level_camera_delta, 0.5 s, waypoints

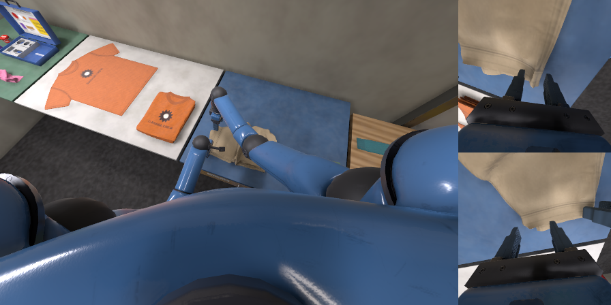R -64 768 504, -7 100 -5, -33 -7 -94, 60. L -121 820 357, 0 96 27, -32 26 -91, 40. Base. Head -6 67. Camera 1660, 0 92 39, 100 0 0

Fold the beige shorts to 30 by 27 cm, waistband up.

R500500500 L500515503500500500500 B500500500
